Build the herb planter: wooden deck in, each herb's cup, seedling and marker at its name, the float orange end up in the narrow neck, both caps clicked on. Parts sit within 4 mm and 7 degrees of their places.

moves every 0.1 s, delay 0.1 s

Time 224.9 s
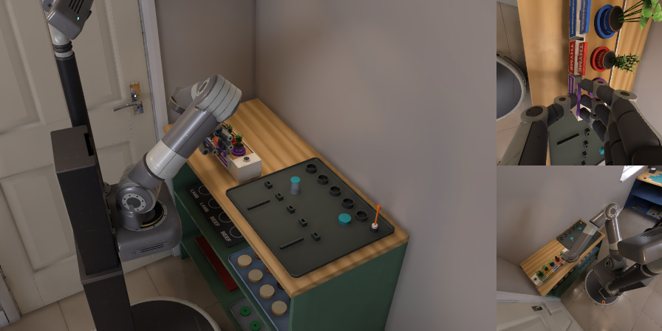C539 R475799646540589524577454544001t500485676i530510678m500510678r470510678e482688551

R506503502
R506504503
Ri500495498
hold
R501501500
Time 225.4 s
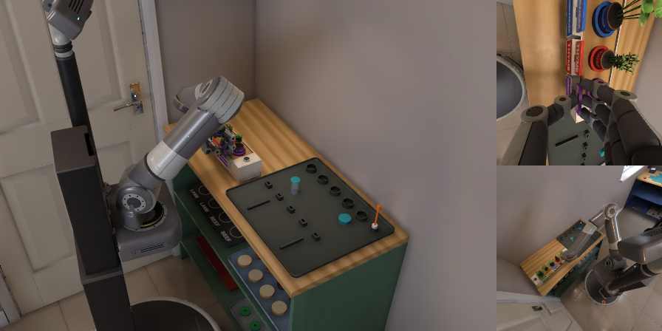C539 R477800647539589523577455545002t500486675i530511679m500511678r470511678e483689552

hold
hold
R502503501
R503506501
R503507502
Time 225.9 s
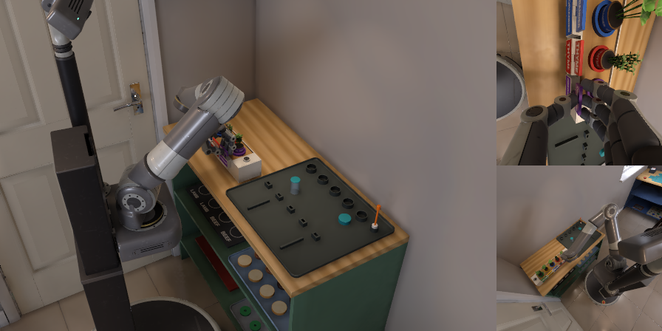C539 R478801647539589523577455545002t500486675i530511679m500511678r470511678e483689552

R502507502500500500500
R502504501
R501501500500500500500
hold
hold
